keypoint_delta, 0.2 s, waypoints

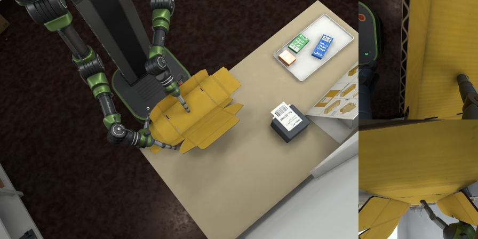R -289 1502 442, 62 64 46, -60 -1 80, 126, tips 0 -100 129, 12 102 129, -12 103 128. L -219 1514 597, 13 98 -15, 61 -20 -77, 126, tips 0 75 145, 12 -74 147, -12 -74 147. Base. Camera 2334, -13 94 31, 99 14 0

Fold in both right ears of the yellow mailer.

R504498502499501502495502499t500501500i500488507m500499501 L503508498487510514498494504t500490504i500500500m500501500 B501500500
